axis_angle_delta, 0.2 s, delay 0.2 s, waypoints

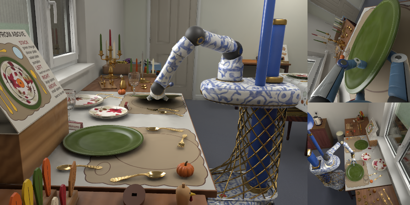R 475 -74 81, -2 -94 -33, 3 33 -94, 61, tips 0 14 129, 42 28 147, -38 32 147. Base. Camera 507 1583 457, -1 -97 -25, -100 0 2

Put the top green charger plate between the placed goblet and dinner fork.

position: -0.1 0.2 -3.2; rotation: 1.00 -0.09 0.01 4.3; gripper: 4.4; thumb: 0.0 1.2 -1.5; index: -0.3 -1.5 -0.1; middle: 0.2 -1.6 0.0
base: -0.1 -0.1 0.0
